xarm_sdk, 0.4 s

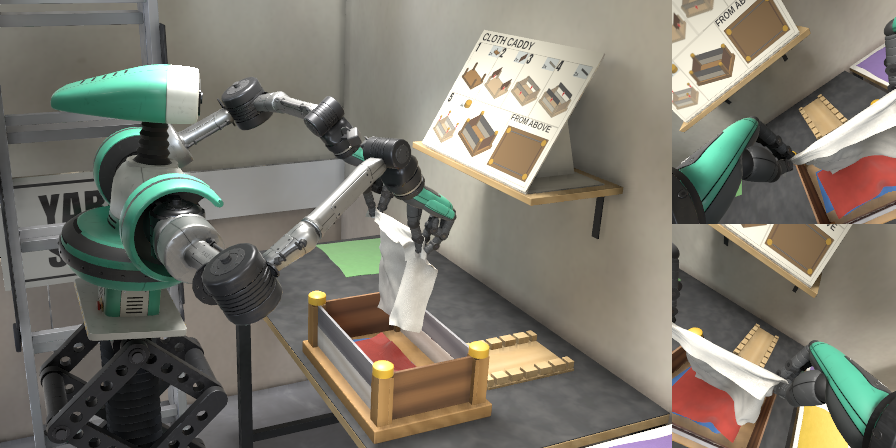R 461 -382 1138, -1 13 -99, 100 0 -1, 0, tips 16 40 125, 25 49 125, 6 49 125, -10 43 56, -22 42 51. L 459 -185 1144, 0 -8 -100, -100 0 0, 0, tips 13 -40 125, 24 -49 125, 7 -51 127, -10 -43 56, -22 -42 51. Base. Camera -215 -1569 1660, 37 87 -34, 92 -38 2
right.set_servo_cartesian([460.5, -382.2, 1138.1, -179.5, -7.5, 90.1])
right.set_gripper_position(0)
right.move_thumb(16.0, 40.2, 125.1)
right.move_index(25.3, 48.8, 125.3)
right.move_middle(6.0, 49.4, 125.3)
right.move_ring(-10.4, 42.6, 55.9)
right.move_little(-22.0, 41.9, 51.0)
left.set_servo_cartesian([458.5, -185.2, 1144.2, -179.8, -4.4, -89.8])
left.set_gripper_position(0)
left.move_thumb(13.3, -40.2, 125.1)
left.move_index(23.7, -48.9, 125.3)
left.move_middle(6.8, -51.1, 126.6)
left.move_ring(-10.4, -42.7, 55.9)
left.move_little(-21.9, -41.6, 50.9)
base.move(0.0, 0.0, 0.0)

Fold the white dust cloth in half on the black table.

right.set_servo_cartesian([460.6, -383.2, 1138.3, -179.5, -7.6, 90.0])
right.move_thumb(21.2, 81.3, 101.1)
right.move_index(16.3, 28.4, 114.8)
right.move_middle(3.8, 29.3, 112.5)
right.move_ring(-10.5, 42.2, 56.1)
right.move_little(-21.4, 41.3, 51.2)
left.set_servo_cartesian([458.8, -184.0, 1144.1, -179.8, -4.3, -89.8])
left.move_thumb(20.4, -83.0, 100.0)
left.move_index(17.3, -28.8, 114.9)
left.move_middle(3.4, -29.2, 112.3)
left.move_ring(-10.6, -42.9, 55.8)
left.move_little(-21.4, -41.6, 50.8)
base.move(0.1, 0.0, 0.0)
